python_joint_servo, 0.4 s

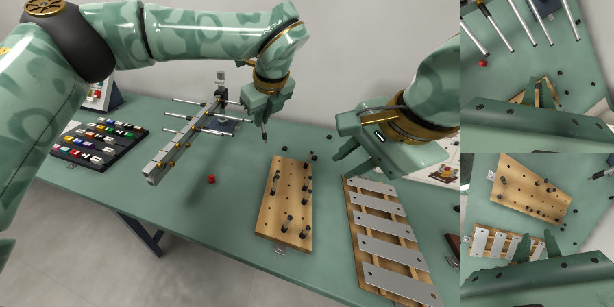R joints 128 41 -92 120 -116 100 -77, 495 -125 191, 29 11 -95, 77 56 30, 28. L joints 128 16 -101 85 -119 101 -100, 614 61 185, 34 7 -94, 66 -73 18, 9. Torso joints 193. Base. Head 17 43. Camera 213 24 430, 70 22 -68, 29 -96 0
right.servo_j([2.227, 0.714, -1.602, 2.090, -2.021, 1.751, -1.341])
right.gripper.move(0.028)
left.servo_j([2.233, 0.275, -1.769, 1.476, -2.077, 1.755, -1.738])
left.gripper.move(0.009)
torso.move(0.193)
base.move(0.000, 0.000, 0.000)
head.move(0.299, 0.750)

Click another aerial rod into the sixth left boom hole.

right.servo_j([2.265, 0.310, -1.775, 1.901, -2.137, 1.857, -1.345])
left.servo_j([2.162, 0.679, -1.580, 1.693, -1.945, 1.710, -1.741])
left.gripper.move(0.000)
torso.move(0.195)
